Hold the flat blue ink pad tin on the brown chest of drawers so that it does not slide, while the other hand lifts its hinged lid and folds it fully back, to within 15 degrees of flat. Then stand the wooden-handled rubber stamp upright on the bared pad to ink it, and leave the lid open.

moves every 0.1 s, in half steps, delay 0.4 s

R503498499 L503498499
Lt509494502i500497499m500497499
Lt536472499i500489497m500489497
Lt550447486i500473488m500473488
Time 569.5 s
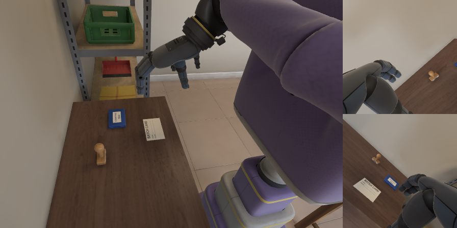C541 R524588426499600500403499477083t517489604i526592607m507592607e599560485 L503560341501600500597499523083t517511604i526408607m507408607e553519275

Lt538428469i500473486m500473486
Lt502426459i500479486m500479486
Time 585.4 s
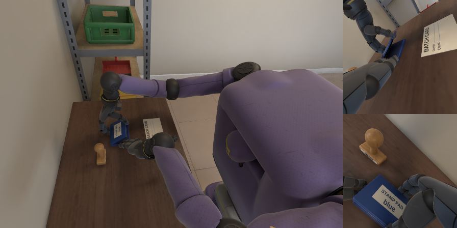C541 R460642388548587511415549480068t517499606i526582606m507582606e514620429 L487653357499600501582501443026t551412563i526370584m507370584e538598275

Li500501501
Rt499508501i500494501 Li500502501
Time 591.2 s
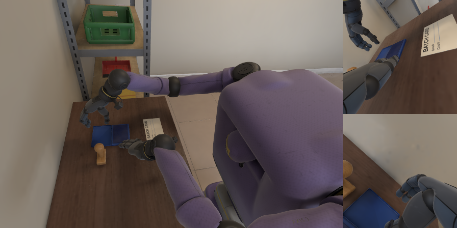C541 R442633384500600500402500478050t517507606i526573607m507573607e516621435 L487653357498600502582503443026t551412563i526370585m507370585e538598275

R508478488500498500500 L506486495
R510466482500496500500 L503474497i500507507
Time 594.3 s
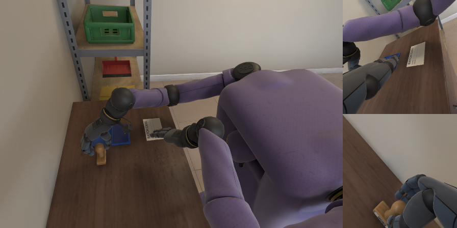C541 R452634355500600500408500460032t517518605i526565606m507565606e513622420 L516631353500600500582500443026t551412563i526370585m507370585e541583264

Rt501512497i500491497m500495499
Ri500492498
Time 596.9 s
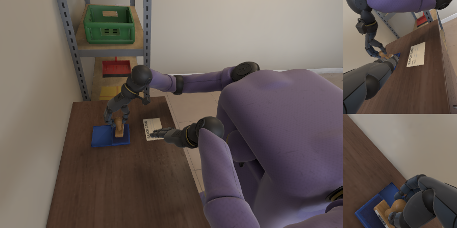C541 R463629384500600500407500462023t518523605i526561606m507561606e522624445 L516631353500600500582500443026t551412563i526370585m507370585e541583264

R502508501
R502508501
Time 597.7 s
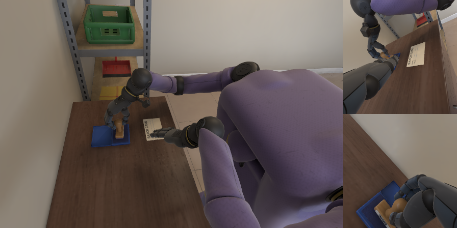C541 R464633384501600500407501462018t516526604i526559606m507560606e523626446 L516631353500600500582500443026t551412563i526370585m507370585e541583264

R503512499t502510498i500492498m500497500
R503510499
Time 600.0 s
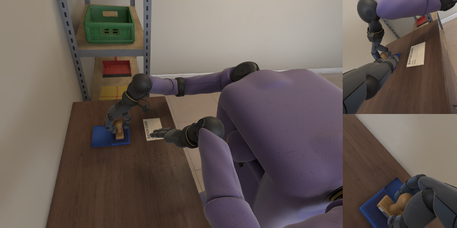C541 R463637384500600500407501462034t517516605i526565607m507565607e525628447 L516631353500600500582500443026t551412563i526370585m507370585e541583264

R506450500
R514422502
R527408508
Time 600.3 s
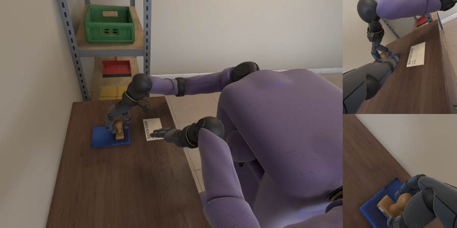C541 R463637384500600500407501462034t517515605i526566606m507566606e525628447 L516631353500600500582500443026t551412563i526370585m507370585e541583264

R543412516
R547428517e493464517
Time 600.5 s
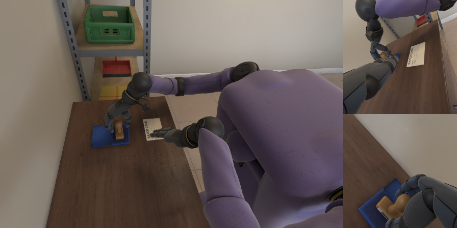C541 R463634384500600500407501462051t517507605i526574607m507574607e523625446 L516631353500600500582500443026t551412563i526370585m507370585e541583264

R538448514e497464522
R523470507500500500500e498472518
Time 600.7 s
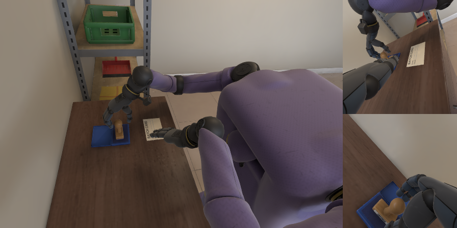C541 R465625384500600500407500462054t517505605i526575606m507575606e521621446 L516631353500600500582500443026t551412563i526370585m507370585e541583264

R510488501
hold
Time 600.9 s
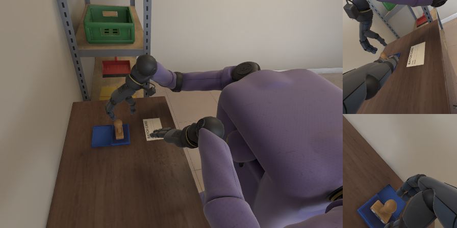C541 R470616386500600500407500462055t517505605i526575606m507575606e520618448 L516631353500600500582500443026t551412563i526370585m507370585e541583264

hold
R503496499
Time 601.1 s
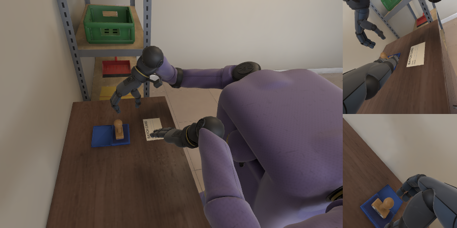C541 R473612388500600500407500462055t517505605i526575606m507575606e520614450 L516631353500600500582500443026t551412563i526370585m507370585e541583264

hold
hold
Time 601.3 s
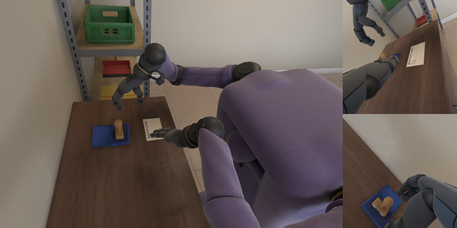C541 R474611388500600500407500462055t517505605i526575606m507575606e520614450 L516631353500600500582500443026t551412563i526370585m507370585e541583264

hold
hold
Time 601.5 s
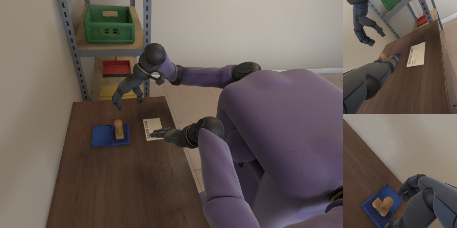C541 R474611388500600500407500462055t517505605i526575606m507575606e520614450 L516631353500600500582500443026t551412563i526370585m507370585e541583264

hold
hold
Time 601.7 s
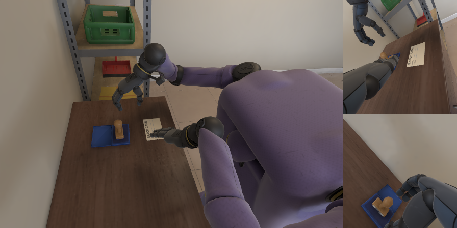C541 R474611388500600500407500462055t517505605i526575606m507575606e520614450 L516631353500600500582500443026t551412563i526370585m507370585e541583264

hold
hold
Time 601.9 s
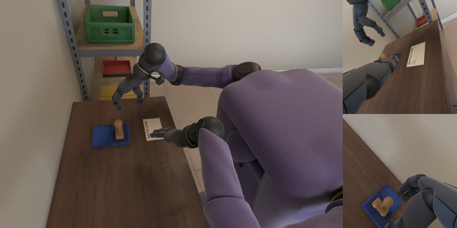C541 R474611388500600500407500462055t517505605i526575606m507575606e520614450 L516631353500600500582500443026t551412563i526370585m507370585e541583264

hold
hold
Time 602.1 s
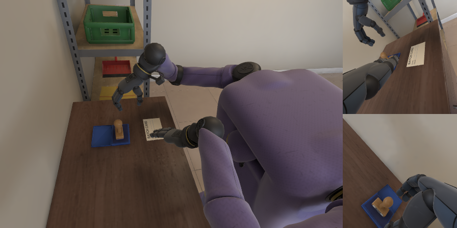C541 R474611388500600500407500462055t517505605i526575606m507575606e520614450 L516631353500600500582500443026t551412563i526370585m507370585e541583264

done
